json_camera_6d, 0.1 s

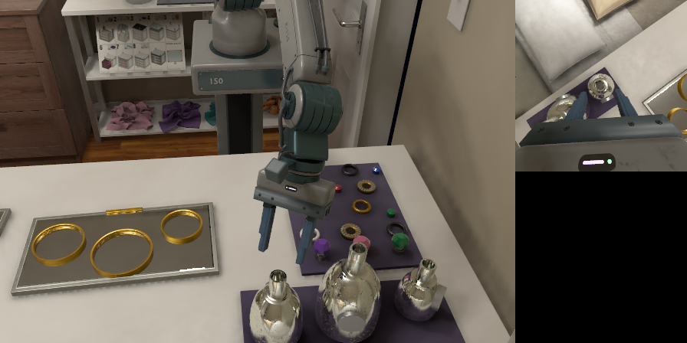R 39 121 764, -18 95 27, -91 -26 32, 52. Base. Camera 769, 0 -77 -63
{"arm": {"position": [0.039, 0.121, 0.764], "rotation": [-0.378, 0.190, -0.906, -0.909, -0.262, 0.324], "gripper": 0.052}, "base": [0.000, 0.000, 0.000]}

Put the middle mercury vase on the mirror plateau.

{"arm": {"position": [0.035, 0.144, 0.766], "rotation": [-0.378, 0.191, -0.906, -0.909, -0.263, 0.323], "gripper": 0.052}, "base": [0.000, 0.000, 0.000]}
